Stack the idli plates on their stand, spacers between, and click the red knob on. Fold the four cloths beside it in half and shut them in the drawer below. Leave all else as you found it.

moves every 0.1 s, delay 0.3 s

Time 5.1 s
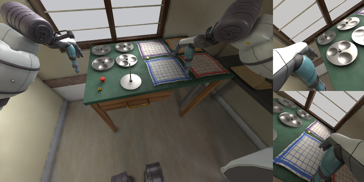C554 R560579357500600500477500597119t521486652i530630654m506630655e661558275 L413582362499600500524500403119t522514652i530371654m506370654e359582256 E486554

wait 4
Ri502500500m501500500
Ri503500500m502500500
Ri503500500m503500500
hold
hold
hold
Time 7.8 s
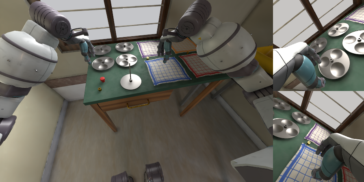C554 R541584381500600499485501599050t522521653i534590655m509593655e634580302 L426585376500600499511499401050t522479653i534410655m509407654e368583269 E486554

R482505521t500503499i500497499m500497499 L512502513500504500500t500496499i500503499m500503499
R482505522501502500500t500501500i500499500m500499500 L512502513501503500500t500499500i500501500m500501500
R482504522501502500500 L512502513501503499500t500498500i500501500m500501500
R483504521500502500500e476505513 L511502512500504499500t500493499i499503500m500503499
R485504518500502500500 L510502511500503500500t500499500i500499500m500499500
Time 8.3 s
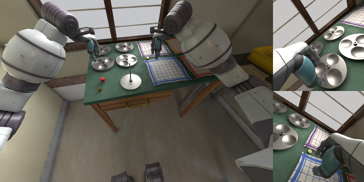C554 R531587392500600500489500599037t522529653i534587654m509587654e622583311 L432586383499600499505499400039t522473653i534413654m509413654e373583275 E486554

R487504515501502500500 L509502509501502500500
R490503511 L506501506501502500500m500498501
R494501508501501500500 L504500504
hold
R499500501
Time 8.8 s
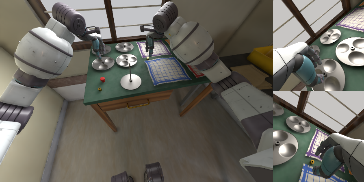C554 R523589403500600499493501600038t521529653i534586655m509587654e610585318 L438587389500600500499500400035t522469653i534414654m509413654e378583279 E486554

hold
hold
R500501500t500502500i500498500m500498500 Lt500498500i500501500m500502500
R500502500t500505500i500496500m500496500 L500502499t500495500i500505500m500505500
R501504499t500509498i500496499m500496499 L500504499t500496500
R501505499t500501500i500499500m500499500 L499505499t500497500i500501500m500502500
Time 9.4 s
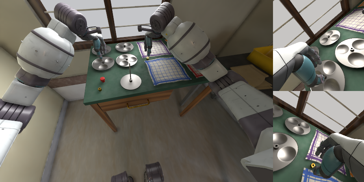C554 R521589405500600500493500600037t521529653i534586655m509587654e608585319 L439587390500600500498500400037t522470653i534413654m509413655e379583280 E486554

R500505500t500501500i500499500m500499500 L499505498t501489498i499504499m500505498
R500505500t501510498i499494499m500494498 L499505498t500501500i499500500m500501500
R500505500t500499500i500499500m500499500 L499506498t500496499i500504499m500503499e496500497
R500505499 L499506498t499505501i501499501m500498501
R500506499 L499505498
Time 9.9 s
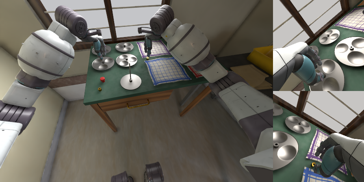C554 R521592405500600500494500600028t522534653i534582654m509583654e609585319 L439589389500600500498500400021t522461652i533419654m509420654e378584279 E486554

R500506500t500498501 L498505499
R500506500i500501500 L498506499
R500506500 L499506499
R500506499 L500505499
R500505499 L500505499
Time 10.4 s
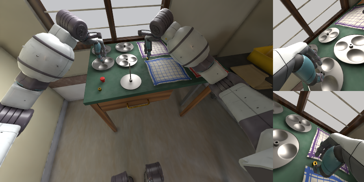C554 R521594404500600500493500600028t521533653i534582654m509582654e610586318 L438592388500600500498500400027t521466653i534418655m509418655e377585278 E486554

R500505500 L500506499
R500506500 L500506499
R500506500 L500506500
R500505500 L500506500
R500505500 L500506500
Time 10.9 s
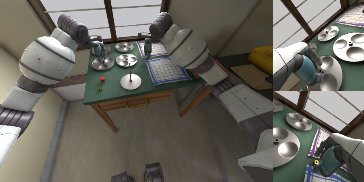C554 R521597404500600500493500600028t521533653i534582654m509582654e610587317 L438595388500600500498500400027t521466653i534418655m509418655e377586276 E486554

R500505500 L500505500
R500505500 L500504500
hold
hold
hold
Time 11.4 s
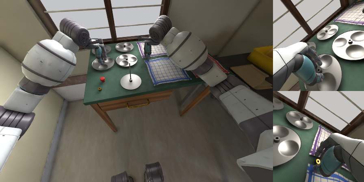C554 R521600404500600500493500600028t521533653i534582654m509582654e611588316 L438598388500600500498500400027t521466653i534418655m509418655e377588275 E486554

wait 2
L500501500
R500501500
R500502500 L499501500
Re498504499 L499502500
R500501500
R500501500
R500500501 L500500500
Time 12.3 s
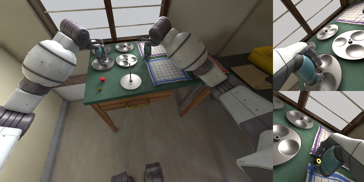C554 R521601404500600500493500600028t521533653i534582654m509582654e611589316 L438598388500600500498500400027t522466653i534418655m509418655e377588275 E486554

Li499501499
hold
hold
Li500499500
hold
Rt500504500i500497500m500497500 Lt500497500i501502501m500504500
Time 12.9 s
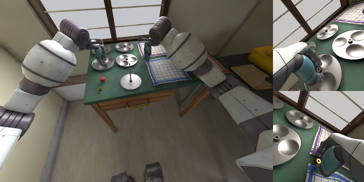C554 R521601404500600500493500600028t522533653i534582654m509582654e610590316 L438598388500600500498500400027t522466653i533418654m509418655e377588275 E486554

Rt500506500i500496500m500496500 Lt500495500i500503500m500505500
Ri500496500m500496500 Li500505500m500505500
Rt500506500i500496500m500496500 Lt500496500i500505500m500505500
Rt500505500i500496500m500496500 Lt500496500i500504500m500505500
Rt500506499i500495500m500496500 Lt500496500i500505500m500505500
Rt500506499i500495500m500496500 Lt500496500i500505500m500505500
Rt500505500i500495500m500495500 Lt500496500i500505500m500501500
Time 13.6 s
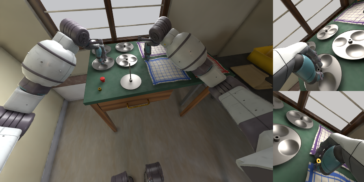C554 R521601404500600500493500600017t522539654i534577654m509576654e610590316 L438598388500600500498500400016t522461653i534424655m509425655e377588275 E486554

Rt500499500i500495500m500501500 Lt499495500i500506500
Rt500502500i500499500m500499500 Lt500496499i500502499m500504499
Rt500510497i499496499m500495498 Lt501490497i499505498m499508497
Rt501517495i498494498m500491497 Lt502486495i498506497m499509496
Rt501517494i498493497
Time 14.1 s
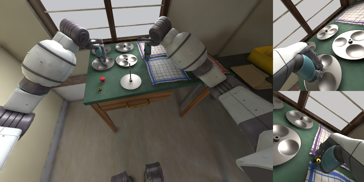C554 R521601404500600500493500600010t521542654i534570655m509574655e610590316 L438598388500600500498500400007t522456654i534430655m509428655e377588275 E486554

Lt501486495i498507497m500508496
Lm500508497
hold
hold
hold
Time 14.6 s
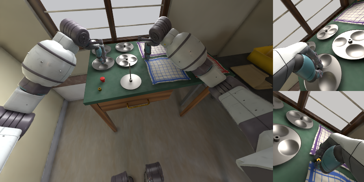C554 R521601404500600500493500600006t522545653i533570654m509573655e610590315 L438598388500600500498500400003t522454653i534430654m509431654e377588275 E486554

hold
hold
R500498500 L500498500
R500495500 L500495500
R500490500 L500490500
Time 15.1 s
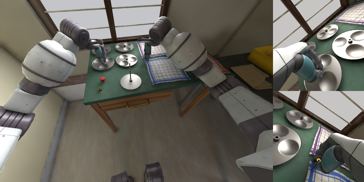C554 R521601404500600500493500600006t522545653i533570654m509573655e610590315 L438598388500600500498500400003t522455653i534430654m509431655e377588275 E486554

R500487499 L500486500
R500484499 L500483500
R500483500 L501483500t501484495i499508498m499509496
R500483500 L500483500t501482494i498509497
R500484500 L500484500t501480493i498511496m499510495
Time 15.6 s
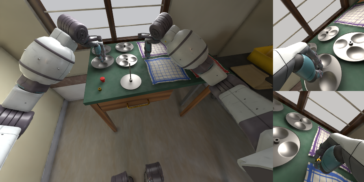C554 R521597404500600500494500600006t522545653i533570654m509573655e610588317 L438594388500600500498500400003t522455653i534430654m509431655e377587276 E486554

R500485500 L500485500
R500487500 L500488500
R500492500 L500491500
R500494500 L500493500
hold
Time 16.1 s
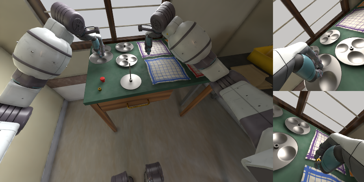C554 R521588404500600500494500600006t522545653i533570654m509573655e609584319 L438586388500600500498500400002t523454653i534431654m508432654e377583279 E486554

hold
hold
R501496498500499500500 L501495498
R502491495500498500500 L503490496
R505483491500496500500e505496499 L506483494
R507478488500495500500 L509478492
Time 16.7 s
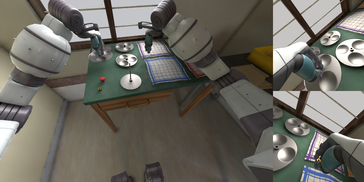C554 R521586404500600500494500600006t522545653i533570654m509573655e609583320 L438583388500600500498500400002t523454653i534431654m508432654e377582280 E486554

R509475484499494500500 L511474490
R510475481499494500500 L512474488
R511478478500493500500t501516495i499492498m499491496 L515476486e502488508
R512482475500492500500t502518494i499491497m499490495 L517479484e502489508
R513486472499492501500t502520493m499489495 L520483481
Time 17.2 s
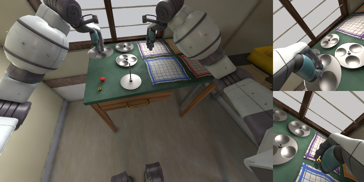C554 R524577399500600500486500599006t522545653i533570654m509573655e613579320 L441574384500600500498500400002t523454653i534431654m508432654e378578282 E486554

R513490471499493501500t502522493i498490496 L521489480
R513493470499493500500e521498485 L522492479
R513493469499493500500e520498484 L522494478
R513493469499493500500e521497483 L523495478e498487504
R513493470499493500500 L523495478e495481504
